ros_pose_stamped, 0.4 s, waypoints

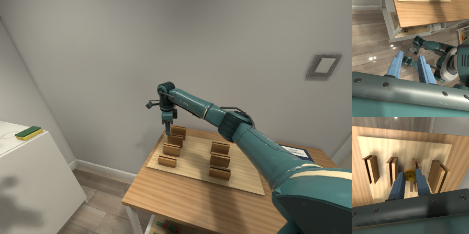R 600 -266 896, 0 -1 -100, 90 -45 1, 23. L 399 209 1132, -6 -56 -83, -91 -32 28, 32. Base. Head -28 30. Camera 109 -43 1282, 76 -41 -50, -48 -88 0
right_pose: {position: {x: 0.6001, y: -0.2659, z: 0.8958}, orientation: {x: 0.850, y: 0.527, z: -0.001, w: 0.004}}
right_gripper: {position: 0.0231}
left_pose: {position: {x: 0.3994, y: 0.2086, z: 1.1322}, orientation: {x: 0.800, y: -0.523, z: 0.136, w: 0.261}}
left_gripper: {position: 0.0324}
base: {forward: 0.0000, left: 0.0000, turn_left: 0.000}
head: {pan: -0.497, tilt: 0.520}

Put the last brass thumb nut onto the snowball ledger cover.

right_pose: {position: {x: 0.4914, y: -0.3651, z: 0.8962}, orientation: {x: 0.771, y: 0.637, z: 0.000, w: -0.002}}
right_gripper: {position: 0.0000}
left_pose: {position: {x: 0.3993, y: 0.2082, z: 1.1321}, orientation: {x: 0.800, y: -0.523, z: 0.136, w: 0.260}}
